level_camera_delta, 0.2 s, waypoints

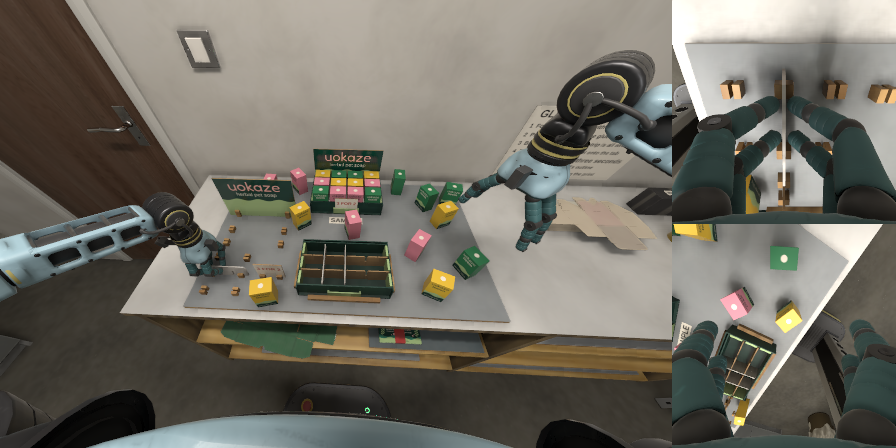R 311 321 288, 0 100 0, 45 0 -89, 112, tips 19 -66 131, 19 66 131, -19 66 131, -19 -66 131. L -340 555 308, 0 100 0, 5 0 100, 6, tips 19 10 131, 19 -12 131, -19 -10 131, -19 12 131. Base. Head 3 50. Camera 614, 0 77 64, 100 0 0

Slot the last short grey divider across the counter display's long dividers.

R500500500 L500505500500500500494t500495500i500505500m500506500r500495500 B500500500
